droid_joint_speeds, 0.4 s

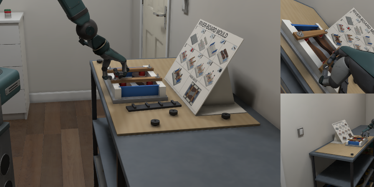R joints 58 21 130 -7 0, 329 -394 944, 0 0 -100, 53 -85 0, 14, tips 18 26 106, 18 67 108, 7 44 74. Torso joints 655. Base. Camera -1094 -649 1405, 94 10 -34, 12 -99 2

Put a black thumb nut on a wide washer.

[0.00, -0.19, -0.02, 0.21, 0.00, 0.85, 0.000, 0.000, 0.000, 0.000, 0.000, 0.000, 0.000, 0.000, 0.000, 0.000, 0.000, 0.000, 0.000]
